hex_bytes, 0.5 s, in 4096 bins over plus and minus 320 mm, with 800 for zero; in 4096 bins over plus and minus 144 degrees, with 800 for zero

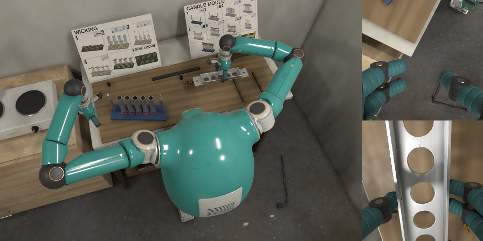R 183 1187 898, -1 100 1, -20 -1 98, 48, tips 0 -32 145, 12 33 147, -12 33 146. L -390 1068 577, 0 100 0, 65 1 -76, 35, tips 0 27 146, 12 -25 147, -12 -25 146. Base. Camera 2193, -2 88 47, 100 2 0

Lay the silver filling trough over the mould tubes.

B2F792720803803835BC8800800800800800800800800800800800800800800800B90800800800800800800800800800800800800
